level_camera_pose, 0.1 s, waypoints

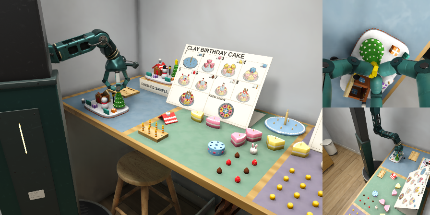R -195 404 1088, 0 100 -8, -70 -6 -71, 10, tips 0 -15 136, 10 6 136, -11 7 136. Base. Camera 498, 0 41 91, 100 0 0
R451601522500600492430494429010t500500500i500500500m500500500 B500500500

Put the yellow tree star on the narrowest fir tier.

R451601522500600493430495429006t500502498i499498500m501498498
